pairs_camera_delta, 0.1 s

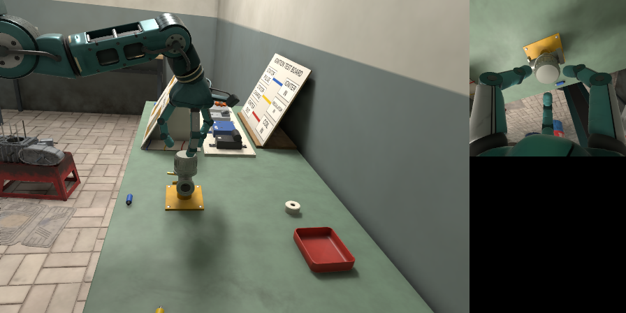R -111 -27 749, -15 92 36, -63 19 -75, 59, tips 0 -39 152, 33 19 152, -33 19 152. Base. Camera 1234, 10 -91 -41

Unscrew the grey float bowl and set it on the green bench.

position x=-2 y=+20 z=+10 rotation rx=-1.5 ry=+7.1 rz=+3.4 grip=-1 thumb thumb_x=+0 thumb_y=+1 thumb_z=+0 index index_x=-2 index_y=-1 index_z=+0 middle middle_x=+2 middle_y=-1 middle_z=+0 | base forward=+0 left=+0 turn_left=+0.0
